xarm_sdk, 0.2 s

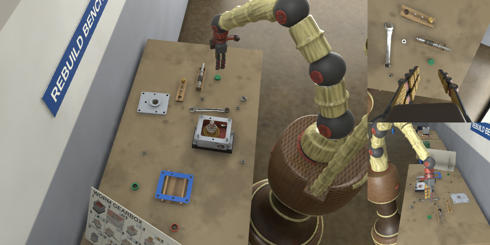R 642 -224 180, 5 -12 -99, 67 -73 12, 55. Base. Camera 112 830 1465, 32 -43 -85, -84 -55 -4
arm.set_servo_cartesian([641.8, -223.5, 180.1, 172.9, 2.7, 42.4])
arm.set_gripper_position(355)
base.move(0.0, 0.0, 0.0)

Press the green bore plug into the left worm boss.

arm.set_servo_cartesian([657.0, -249.4, 121.9, 176.6, 0.9, 37.5])
base.move(0.1, 0.0, 0.0)
